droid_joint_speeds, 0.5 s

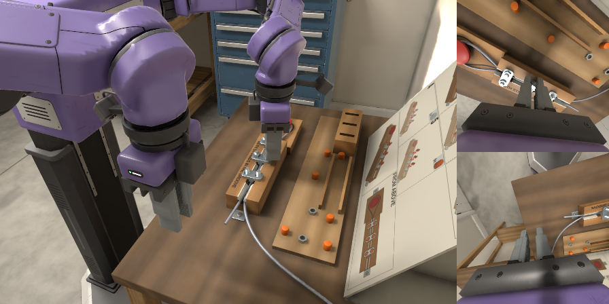R joints 160 54 25 121 -34 -88 68, 418 -277 143, 0 0 -100, 1 100 0, 18. L joints 92 20 88 96 -54 -108 -48, 458 -2 63, 0 0 -100, 37 -93 0, 12. Torso joints 705. Base. Camera 623 -520 472, -36 71 -60, 91 42 -5

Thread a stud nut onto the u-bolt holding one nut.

[0.00, 0.00, 0.00, 0.00, 0.00, 0.00, 0.00, 0.81, -0.29, -0.08, 0.30, -0.03, -0.06, -0.36, -1.76, 1.00, 0.000, 0.000, 0.000, 0.000]
